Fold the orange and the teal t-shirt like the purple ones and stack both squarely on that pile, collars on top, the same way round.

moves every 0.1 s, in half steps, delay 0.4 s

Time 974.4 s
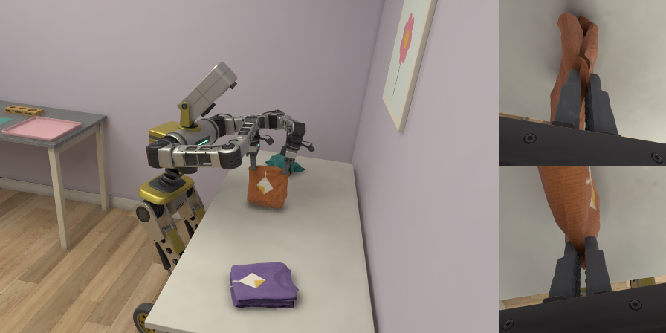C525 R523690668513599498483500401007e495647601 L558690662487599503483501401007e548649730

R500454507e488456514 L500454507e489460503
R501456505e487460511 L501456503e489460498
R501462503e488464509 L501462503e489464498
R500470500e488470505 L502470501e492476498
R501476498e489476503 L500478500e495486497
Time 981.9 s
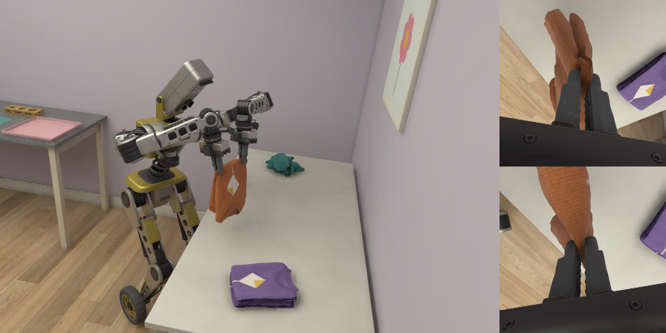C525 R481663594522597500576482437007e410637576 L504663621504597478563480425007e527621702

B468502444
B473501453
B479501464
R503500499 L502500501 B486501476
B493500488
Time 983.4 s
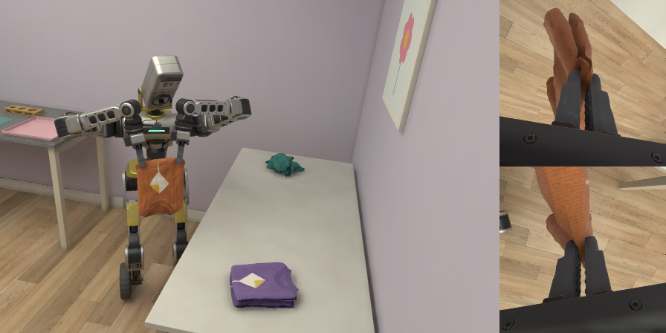C525 R410663595519597489534482408007e338637618 L443663608492597479518480404007e502621670

B517499435
B514499443
R502500501 B511499453
B508499466
B505500480
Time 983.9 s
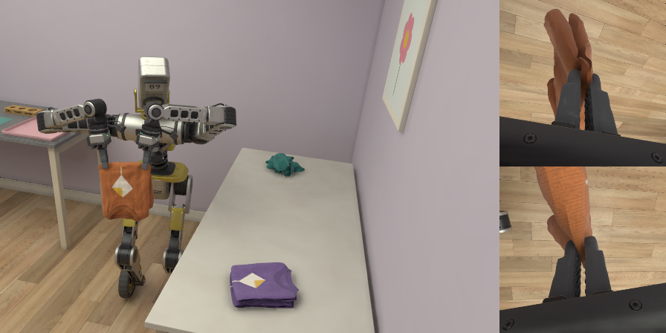C525 R379663588515597484508482402007e316637629 L414663591487597482491481402006e487621635

R503500499 L503500499 B503500493
L504498500 B506500500
R503500499 B514500501
B524500500
B533500500
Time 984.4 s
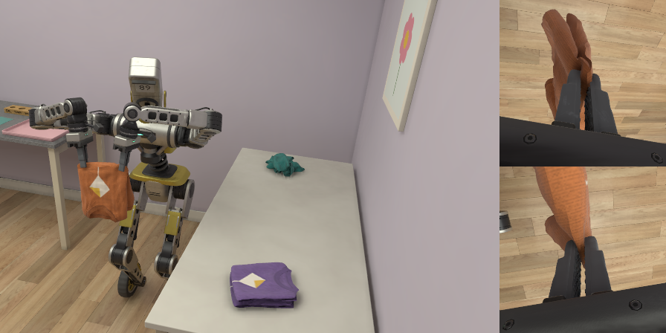C525 R362663587513597482495483402007e304637638 L398663585485597484478481404006e474621616

B541500500
B548500500
B554500500
B559500500
B563500500
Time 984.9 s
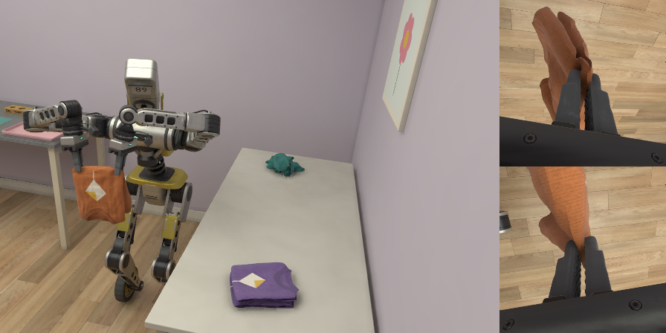C525 R361663575513597482495482402007e303637629 L396662574485597483478480404006e473621607

B567500500
B569500500
B569500500
B568500500
B566500500
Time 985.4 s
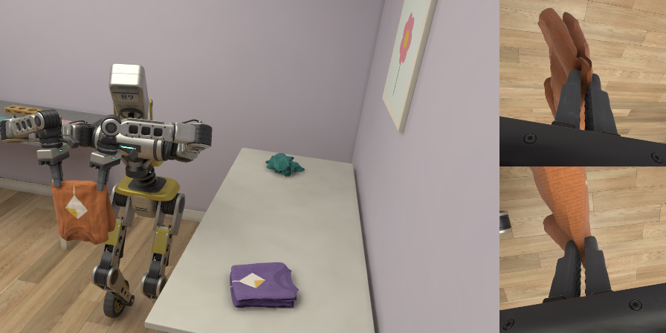C525 R355663544513597482495482402007e297637599 L391663543485597484478480404006e468621577

B564500500
B560500500
B554500500
B548500500
B541500500
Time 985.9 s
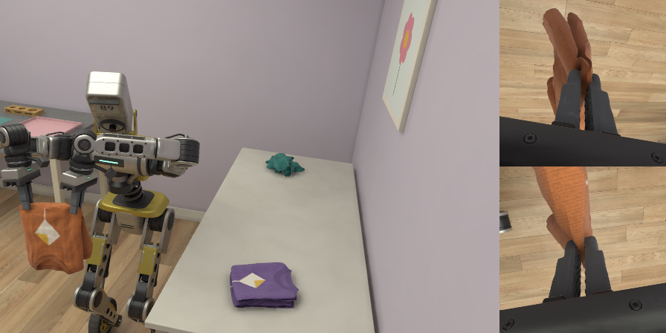C525 R349663507513598482495483402007e290637562 L384663506485597484478480404006e461621540

B533500500
B525500500
B516500500
B508500500
B502500503
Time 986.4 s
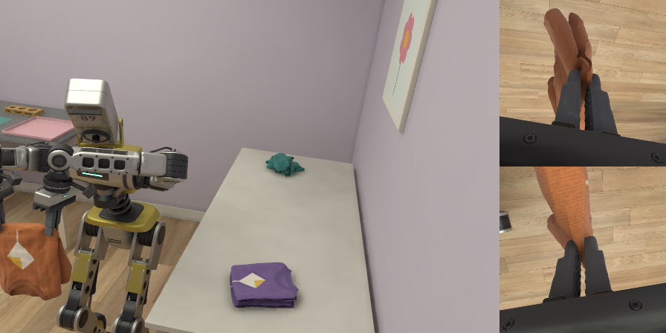C525 R344663481513598482495483402007e285637534 L379663479485597484478481404006e456621512

B501500509
B503500517
B505500525
B507500533
L502500501500500500500 B508500540
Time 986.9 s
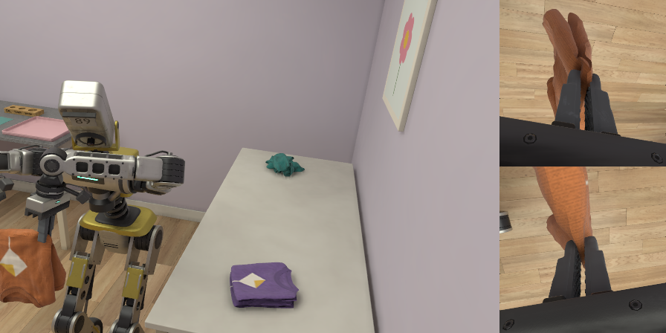C525 R343663475513597482496482402007e284637526 L378663473485597484479480404006e454621504

B510501547
R503500499 B511501553
L503500499 B512501559
B512500564
B513501569
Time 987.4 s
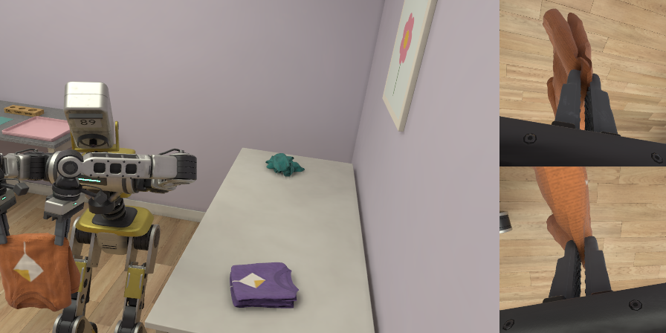C525 R356663468515597484507482402007e290637513 L392663471487597482490480402006e462621510

R500500500500498500500 L500500500500498500500 B514501573
B515501576
B516501579
B516501581
B516501582
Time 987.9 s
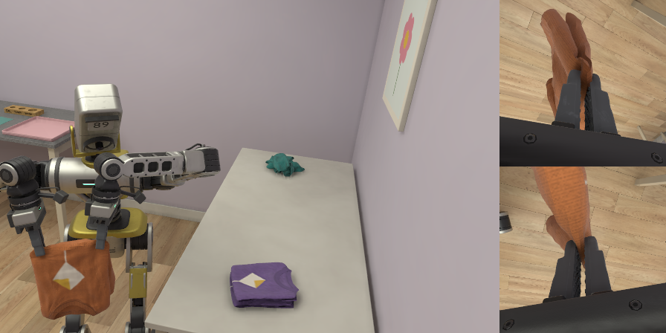C525 R386663459519597488530483406007e310637488 L419663470492597479514480403006e478621524

B516501583
B516501582
B516501581
B516502580
B515502577
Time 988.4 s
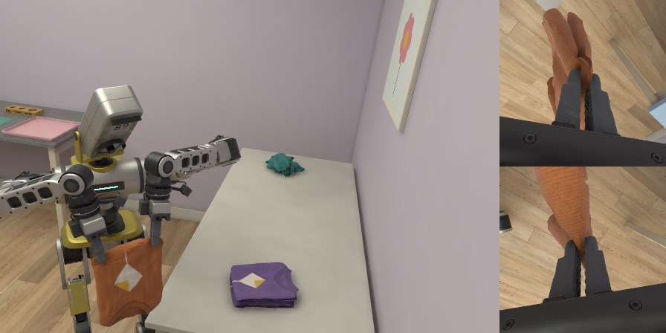C525 R424663457521598494558483420006e343637462 L453663478498597477543480412006e492621548

B514501574
B514500570
B513500565
B512501560
B511501555
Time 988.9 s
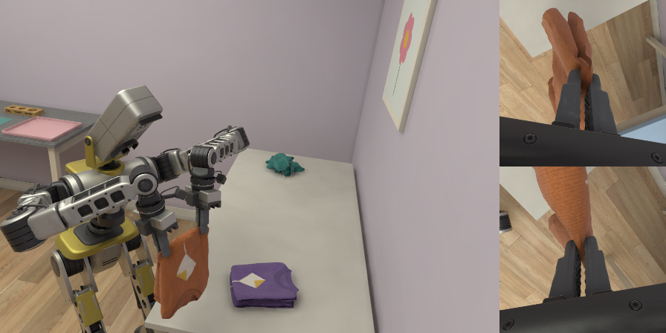C525 R461663468522598501579483441006e382637448 L482663496505597478568480429006e498621574

B509501549
L498500499 B508500541
R498498499 B507500534
B505500527
B504500520
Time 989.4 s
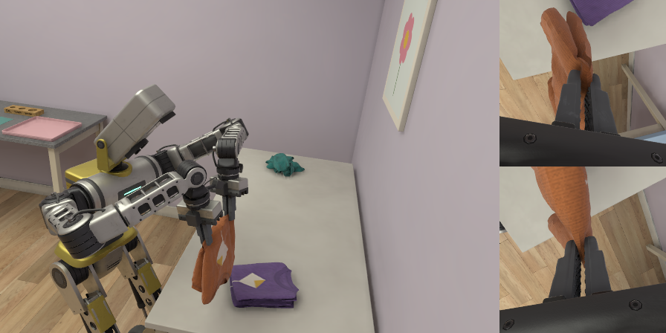C525 R486663483521598506591483461006e415637446 L500663516510597480582480447006e498621596

R498500499 B502500512
L499500497
R498500499 B500500501
B501500502
B501500504
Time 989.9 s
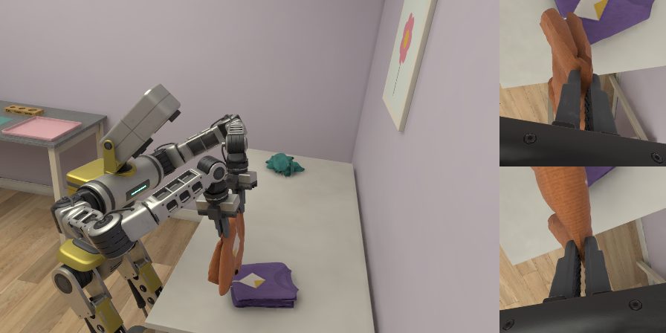C525 R496663492520598508594483471006e432637447 L506663526512597481587480456006e495621607

B501500505
B501500507
B502500509
R500500500 B502500510
B502500510
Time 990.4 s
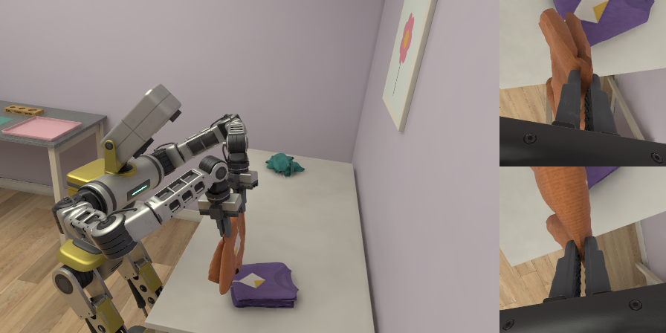C525 R497663493520598509595483472006e434637447 L507663527513597481588480457006e495621608

B502500512
B503500513
B503500514
B503500515
B503500516
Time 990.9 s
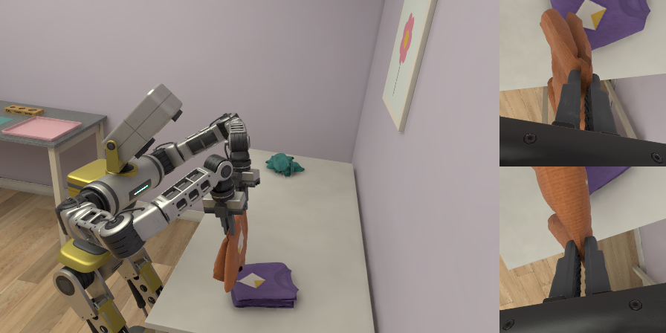C525 R500663496520598509595483476006e438637448 L509663530513597482589480460006e494621611

B503500516
B503500517
B504500517
B504500517
B503500517
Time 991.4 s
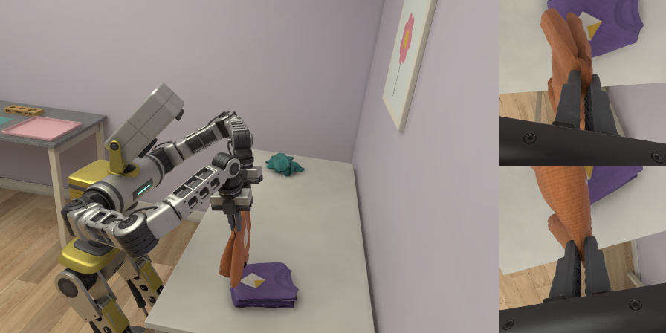C525 R505663501520598510597483481006e445637450 L512663536514597482592480465006e492621615

B503500518
B503500518
B504500517
B504500516
B503500516
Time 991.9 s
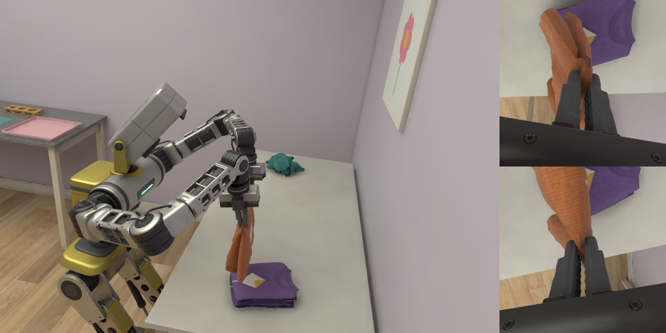C525 R510663508519598512598483488006e454637453 L514663543515597483594480471006e490621621

B503500516
B503500515
B503500513
B502500512
B502500511
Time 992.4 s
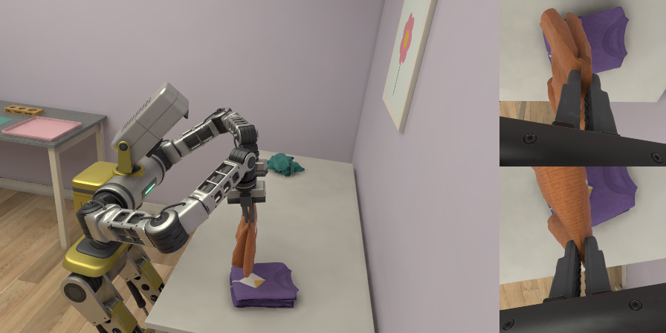C525 R515663514518598513598483494006e462637456 L517663550516597484595480477006e487621626

B502500511
B502500509
B501500508
B501500506
B501500505
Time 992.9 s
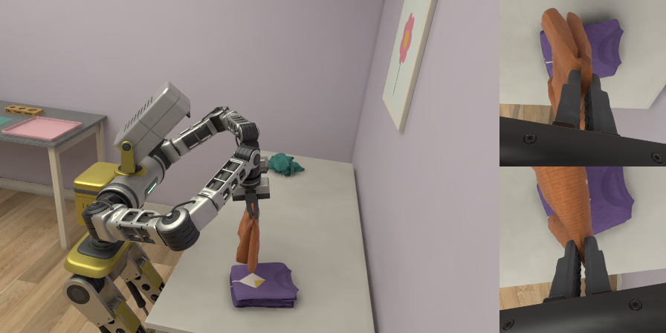C525 R518663520517598514598483499006e468637459 L518663555517597485596480482006e485621630

hold
B500500502
hold
hold
hold
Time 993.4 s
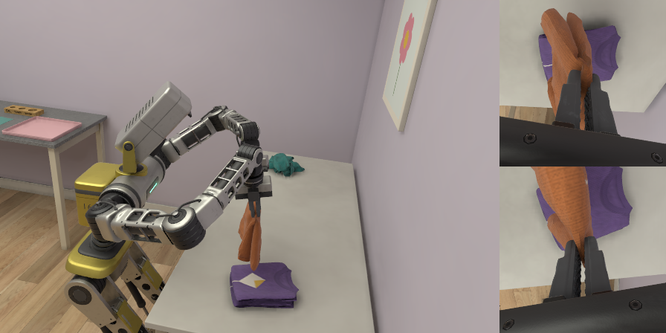C525 R519663522517598514598483501006e472637461 L519663558517597486597480484006e483621632

hold
hold
hold
hold
hold
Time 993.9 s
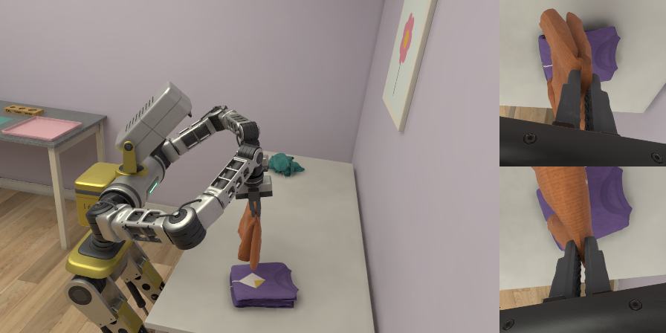C525 R519663523517598514598483501006e472637461 L519663558518597486597480485006e483621632

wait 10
R507500495 L506500494
R514500487501498498500 L513500489501498498500
R523500481499496497500 L522500482
R531500479499496497500 L527500477500498496500
R539500476500496496500 L534502473500498496500
R544502475500496496500 L539502472500498496500
R545502473500496496500 L541500473501498494500
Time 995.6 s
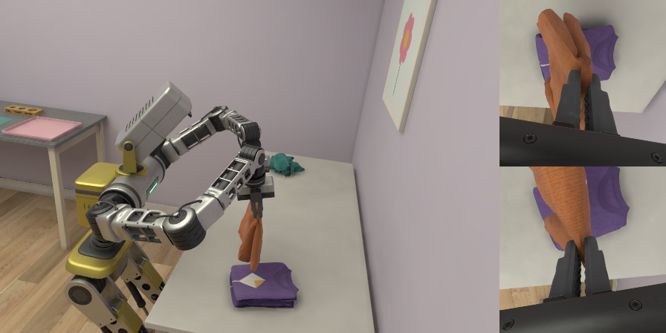C525 R521663521518597515598482502006e472638460 L521663556518597486597480485006e484621631

R545502478500494496500 L541500477501498494500
R546500480501494494500 L542502480501496494500
R545502482501494494500 L541504482
R543502486499494495500 L540502484500498496500
R544502488499496495500 L539502488501498494500
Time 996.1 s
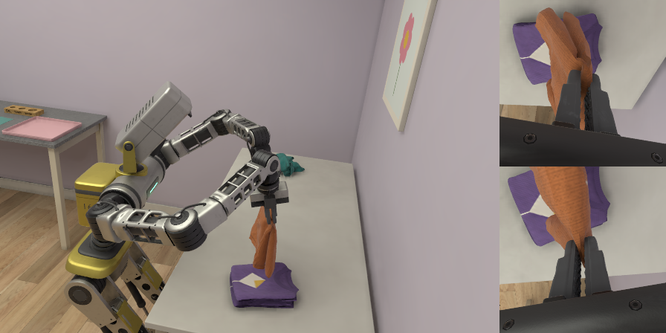C525 R533663514520597515598479506006e473639461 L531663549522597487596476486006e487621621

R543502490500496496500 L540502491501498494500
R543504490500496496500 L540504491501498494500
R543506493500496493500 L538508494501498494500
R541510496500498493500 L538512499501498494500
R541518501501498494500 L538520501501500494500
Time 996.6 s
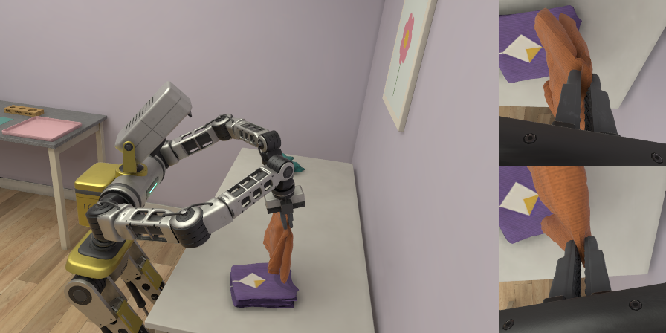C525 R545664510523596517596475510006e475639465 L542664545527596489595472487006e489623612

R541526505502500492500 L537524503500500493500
R535528507500500493500 L535526507
R530524508499500495500 L529522510500498496500
R524516507500500496500 L521516508
R516512505 L513512505500500496500
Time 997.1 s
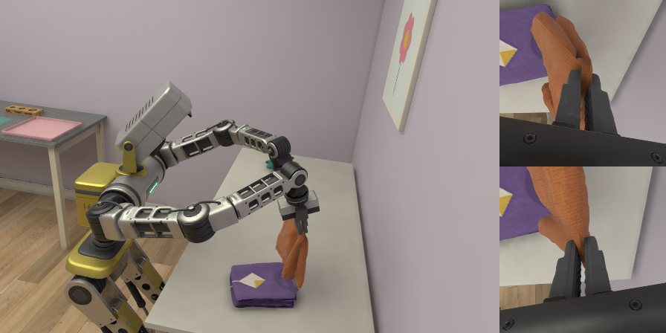C525 R556667509528594518594470512006e479640472 L552667543532594490594467487006e491626606

R506506501
R502502501501500498500
L500498500
hold
hold
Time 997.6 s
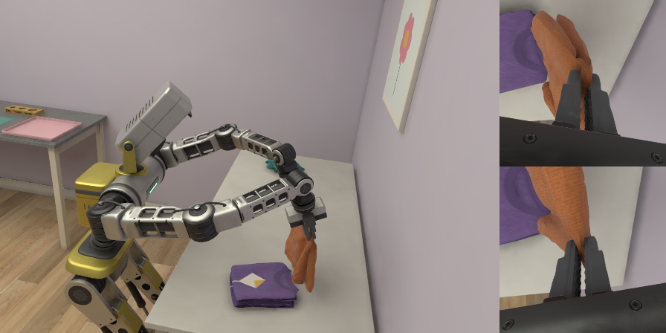C525 R563672510531593518593466512006e481643477 L558672545536593491592463488006e493630605

L500500500
hold
hold
hold
hold
